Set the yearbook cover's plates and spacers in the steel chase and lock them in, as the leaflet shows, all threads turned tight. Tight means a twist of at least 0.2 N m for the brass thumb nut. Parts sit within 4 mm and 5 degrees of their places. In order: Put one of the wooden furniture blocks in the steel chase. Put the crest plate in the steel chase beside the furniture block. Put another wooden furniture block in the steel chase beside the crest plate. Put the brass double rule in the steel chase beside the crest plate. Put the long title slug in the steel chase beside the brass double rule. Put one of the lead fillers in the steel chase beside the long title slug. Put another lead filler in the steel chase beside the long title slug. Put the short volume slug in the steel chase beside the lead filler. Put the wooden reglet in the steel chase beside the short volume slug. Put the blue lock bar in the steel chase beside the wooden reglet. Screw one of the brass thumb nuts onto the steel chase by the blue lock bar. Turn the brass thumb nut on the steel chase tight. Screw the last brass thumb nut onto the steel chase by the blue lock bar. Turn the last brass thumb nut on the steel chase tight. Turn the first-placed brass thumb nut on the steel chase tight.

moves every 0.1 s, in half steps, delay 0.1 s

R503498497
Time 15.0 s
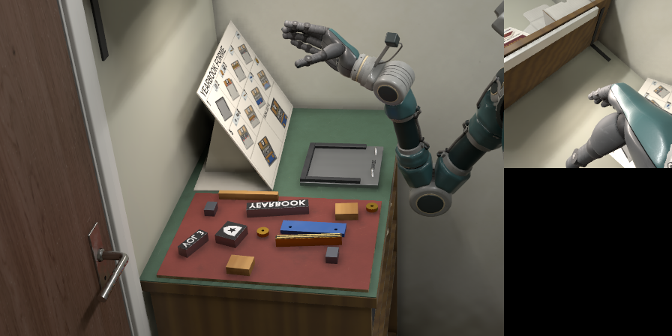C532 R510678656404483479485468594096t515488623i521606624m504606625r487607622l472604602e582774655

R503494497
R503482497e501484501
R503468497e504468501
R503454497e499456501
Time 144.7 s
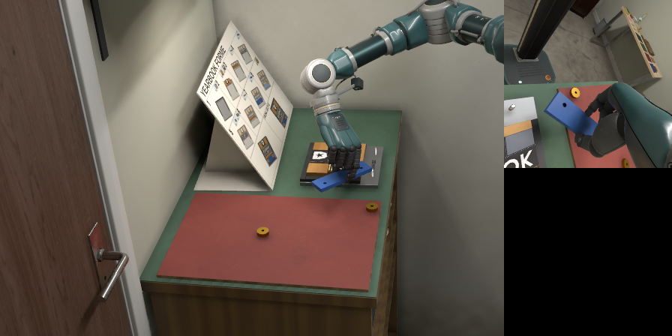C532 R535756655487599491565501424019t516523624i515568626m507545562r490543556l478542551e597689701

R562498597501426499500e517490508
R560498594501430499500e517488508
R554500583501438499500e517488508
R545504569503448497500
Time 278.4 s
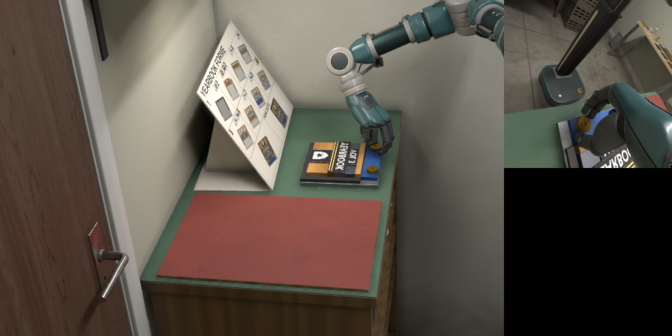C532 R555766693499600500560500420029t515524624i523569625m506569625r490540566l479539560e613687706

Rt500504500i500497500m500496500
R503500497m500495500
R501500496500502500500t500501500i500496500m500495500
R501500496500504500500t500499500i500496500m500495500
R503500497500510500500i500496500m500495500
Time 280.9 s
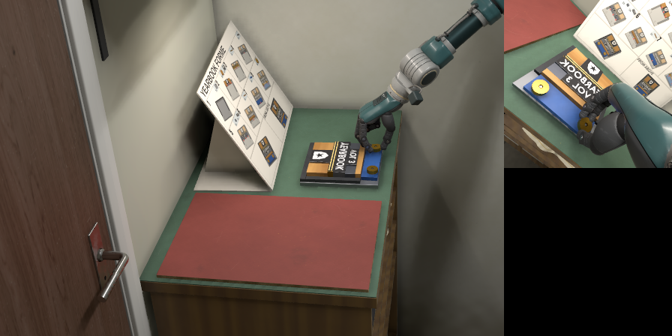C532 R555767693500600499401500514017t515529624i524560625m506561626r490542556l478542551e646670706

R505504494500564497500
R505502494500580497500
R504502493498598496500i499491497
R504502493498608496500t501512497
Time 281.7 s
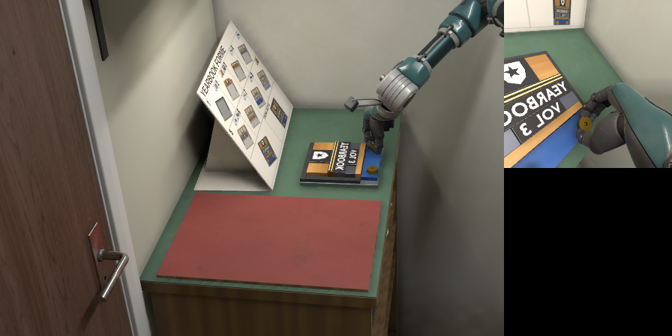C532 R555766694499600499497501600017t516529624i524560625m506561625r490543556l478542551e621684708

R503502491498608496500e423522488
R503502491500592497500e440516488
R501502490500570497500t499513497e457510490
R501502490499540499500
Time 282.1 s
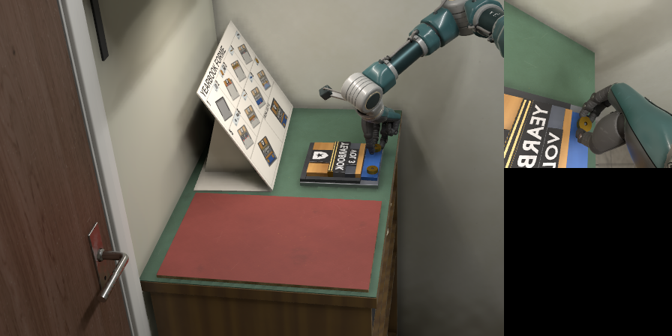C532 R555766694500600500560500580016t517529624i525560625m506560625r490543556l478542551e609687705

R501502490497516500500
hold
hold
hold
R501496490500484500500t499506498i499496499m500494498
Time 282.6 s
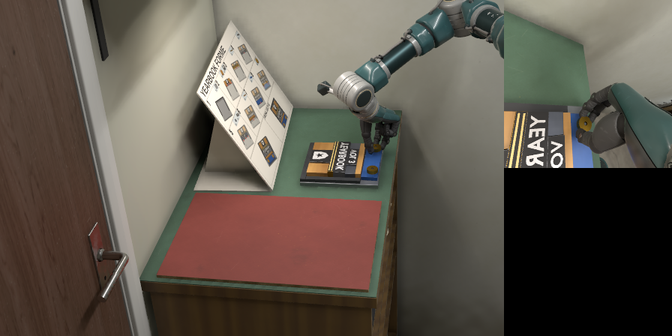C532 R555766694500600499566501575016t517529624i525561625m506561625r490543556l478542551e608687705

R501492493500466500500t500499500i500499500m500499500
R501488493500432500500i500500499m500501500
R500488494499402501500t500498500i500500499m500501499
R500490494500388503500t500497500i499500499m500501499
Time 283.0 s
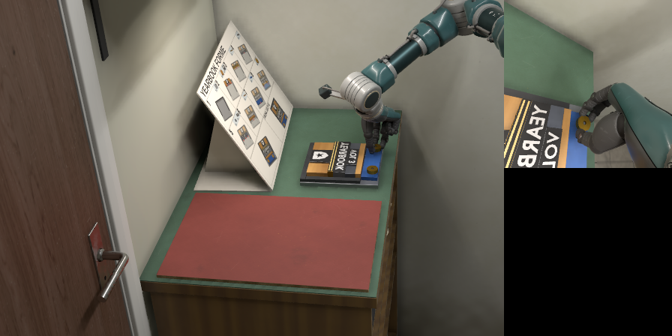C532 R555765693500600499535501594020t517528624i526564625m505564627r490543556l478542551e615685707

R500494497500384503500t500497500i499501500m500501499
R501498496501384501500t499497500i499503500m500505499r500499504l500499503
R501498496501384501500t499499500i499504500m501506499
R501498496501384501500r500498507l501498505e597466493
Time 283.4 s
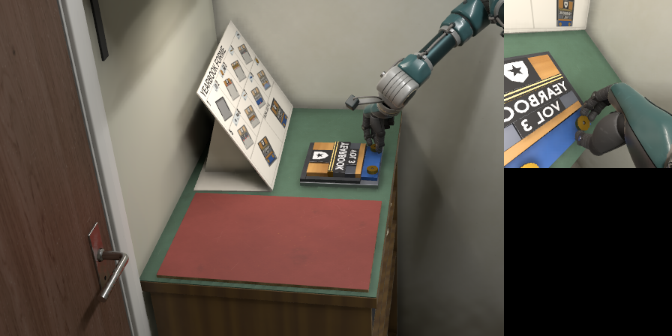C532 R555765692501600499454502589027t516525624i524567625m505568625r490542558l478541552e635679708

R503496497500388503500t499500500m501501500r500500504l501500503
R503496497500404503500r500501503l500500503
R503498500500422503500m500499500r500500502l500500503
R501498499499432501500l500500502
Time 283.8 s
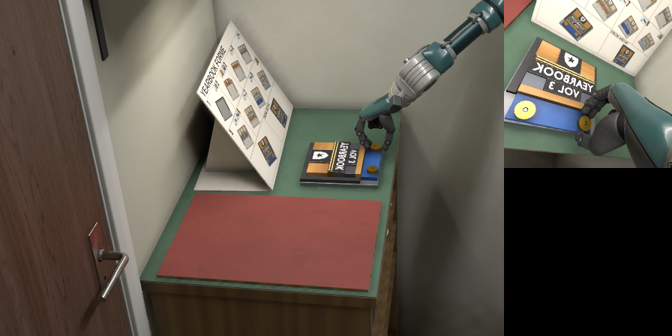C532 R555765692502600500406502534029t515525624i524569625m507570625r490542563l478540557e647673706

R500498500500440503500
R499498499500452503500r500499501l501500501
R500498500501460501500
R500498500500464500500r500499501
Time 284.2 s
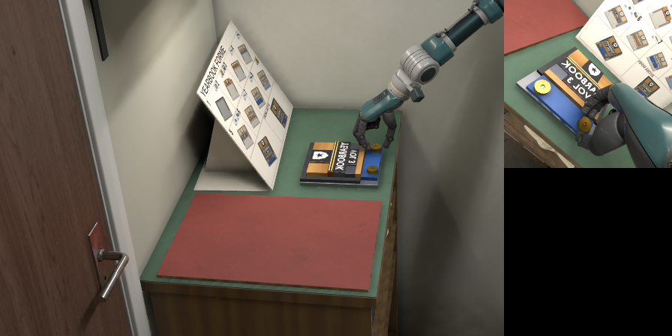C532 R555765692501600499400501495029t515525624i524569625m506569625r490541565l479540559e646667706

R501500499500464500500l500499501
R501500496500464500500
R501500493499460501500
R501502493499448501500
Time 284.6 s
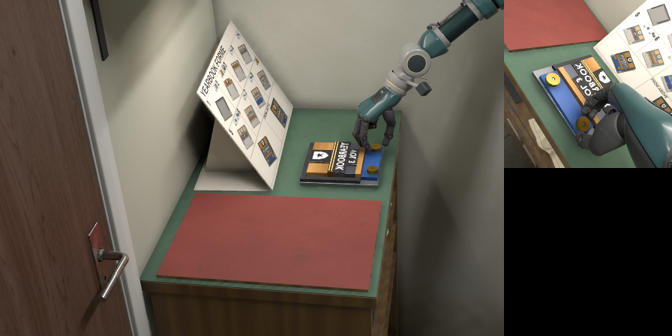C532 R556765693501600500405501469029t515525624i524569625m506569625r490540566l479539560e644668706

R500504494500440503500
R498504496500436503500
R500504497500436500500
R500506497500438500500
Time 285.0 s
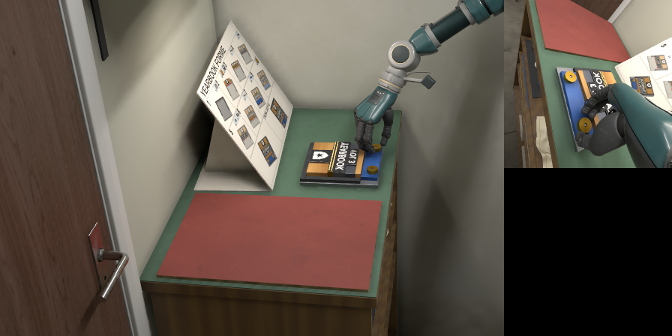C532 R555766692500600500428500431029t515525624i524569625m506569625r490540566l479539560e640675707

R501504496500456500500
R503502497500480500500
hold
hold
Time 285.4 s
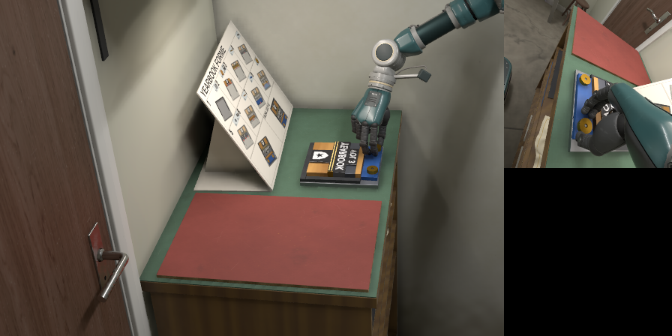C532 R555767692500600500448500415029t515525624i524569625m506569625r490540566l479539560e636677708

R501498499
hold
Rt500503500i500498500m500497500
R500500500503502500500t500504500i500496500m500496500
R501500501503504500500t500504500m500496500
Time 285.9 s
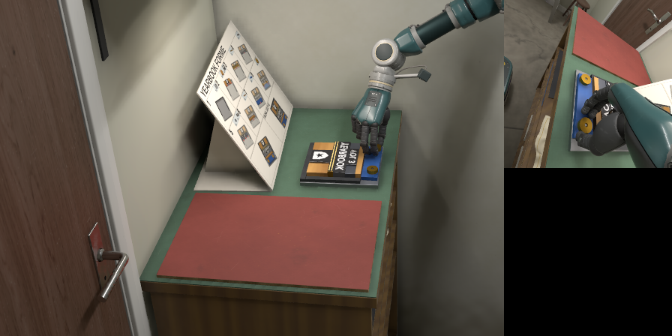C532 R555767693500600500448500415026t515526624i524568625m506568625r490540566l479539560e636677708

R501498501t500499500i500496500m500496500
R501498499500508500500i500496500m500496500
R500500497500524500500i500496500m500501500
R501500499500542500500i500496500
